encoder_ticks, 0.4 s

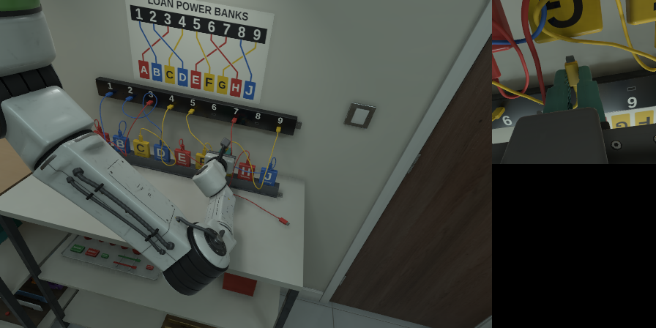R joints -81 -52 63 93 -84 -13 -45, 850 -204 1016, 98 2 -17, -2 100 1, 12. Torso joints 581. Base. Camera 53 -379 1549, 81 10 -58, 21 -97 13
1124,1455,2765,3107,1091,1898,1536,12,581,0,0,2048

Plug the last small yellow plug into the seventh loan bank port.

1112,1445,2762,3090,1004,1871,1634,0,580,0,0,2048
